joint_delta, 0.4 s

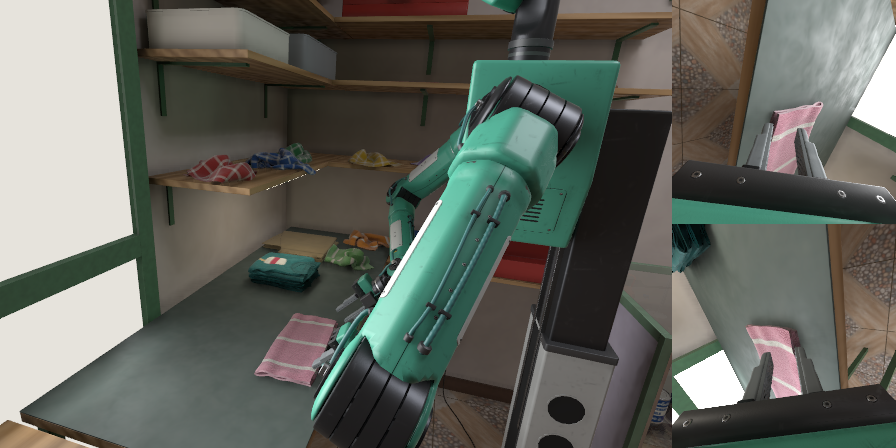R joints 45 31 -115 114 -17 -80 25, 398 -81 850, 72 12 -68, -69 2 -73, 28. L joints 25 45 -96 120 -27 -77 18, 368 169 851, 73 -1 -68, 68 13 72, 27. Torso joints 823. Base. Camera 145 827 1387, 30 -91 -28, -95 -32 5

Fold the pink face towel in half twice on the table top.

R577524545567697523424500 L571530540578708496414500 B500500500
